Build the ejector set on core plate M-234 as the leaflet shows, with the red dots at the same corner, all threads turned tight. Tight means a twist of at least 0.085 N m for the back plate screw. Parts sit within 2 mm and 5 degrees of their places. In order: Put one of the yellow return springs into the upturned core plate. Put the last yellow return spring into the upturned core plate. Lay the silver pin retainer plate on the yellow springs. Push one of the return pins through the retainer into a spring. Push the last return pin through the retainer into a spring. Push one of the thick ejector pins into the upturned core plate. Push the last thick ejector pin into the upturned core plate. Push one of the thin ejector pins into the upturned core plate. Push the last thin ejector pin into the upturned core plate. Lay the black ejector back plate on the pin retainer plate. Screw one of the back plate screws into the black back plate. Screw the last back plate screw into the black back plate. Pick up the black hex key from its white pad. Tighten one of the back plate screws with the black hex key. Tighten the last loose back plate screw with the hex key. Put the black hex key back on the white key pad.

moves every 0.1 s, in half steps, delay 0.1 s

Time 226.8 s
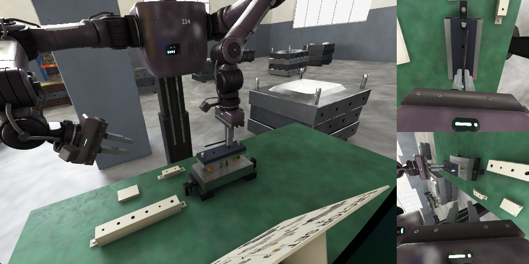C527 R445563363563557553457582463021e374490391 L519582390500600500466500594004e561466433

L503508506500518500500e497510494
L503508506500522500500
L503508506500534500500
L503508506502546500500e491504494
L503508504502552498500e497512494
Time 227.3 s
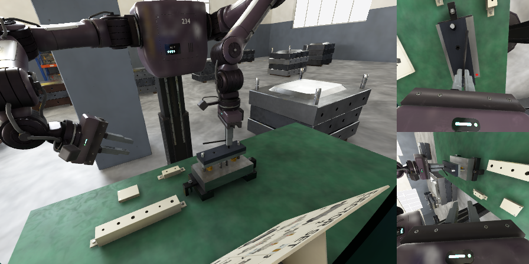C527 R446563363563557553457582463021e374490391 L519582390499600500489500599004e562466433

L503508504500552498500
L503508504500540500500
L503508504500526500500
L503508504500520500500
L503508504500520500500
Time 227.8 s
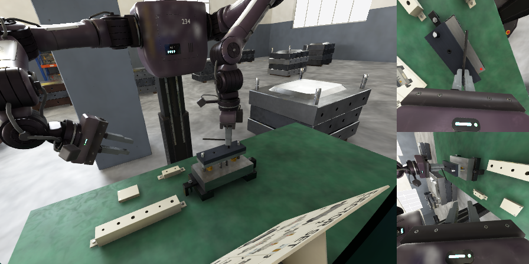C527 R446562363563557553457582463021e374490391 L519582390500600500524500597004e560466433

L503508504500520500500
L503506504500522500500
L503506504500534500500
L503502504500546500500
L503502504498552500500
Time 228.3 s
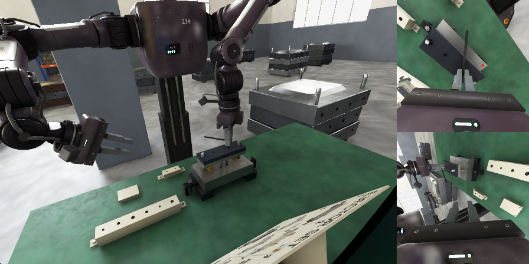C527 R446563363563557553456582463021e374490391 L520583390499600501547500588004e559464433

L503502504500554500500
L503502504500554498500
L503502504500550498500
L503502504500532500500
hold
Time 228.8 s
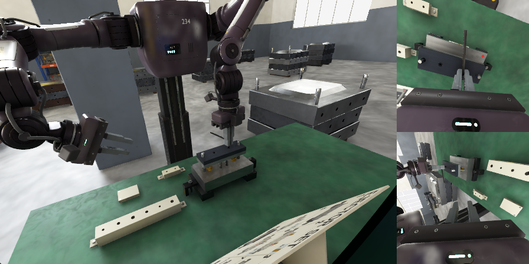C527 R445563363563557553457582463021e374490391 L520583390500600501581500558004e555460432

hold
L503502504498514500500
L503502504498522500500
hold
L502502502500506500500
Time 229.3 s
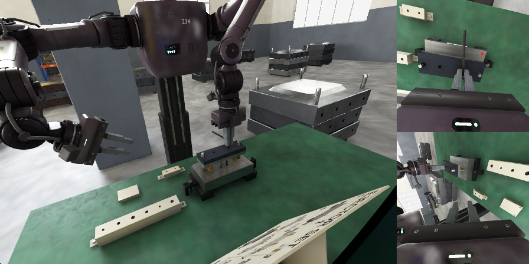C527 R446563363563557553457582463021e374490391 L520583390500600500587500550004e555460432

hold
hold
L503494504
L503488504498496500500
L502486502500458500500
L500486502500418498500
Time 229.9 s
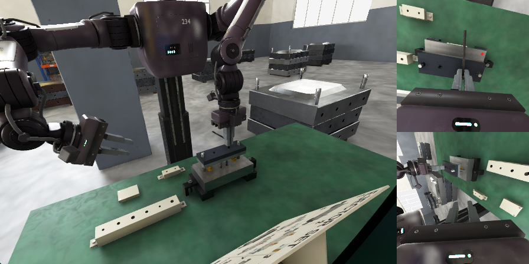C527 R446563362563557553456582463021e374490391 L520582390500600501584500554004e555459432

L501492504498400498500
L501500504500398500500
L502500502500398500500
L500500502500396500500
L500500502500396500500
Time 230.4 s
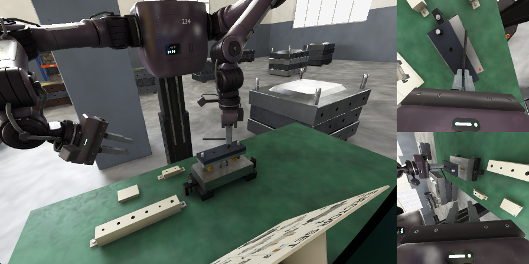C527 R446563363563557553456582463021e374490391 L520581390500600500505500600004e562466433

L501498504500396500500e510526500
L501498504500398498500
L499498504500398498500
L500500502500396500500
L502500502498396500500
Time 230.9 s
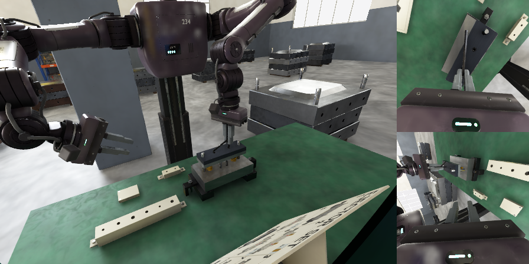C527 R445563363563557553456582463021e374490391 L520581390500600501419500559004e566474434

L503500504500396498500
L501498504500398500500
L498498502500396500500
L501500504500404498500e502524500
L501508504500440498500
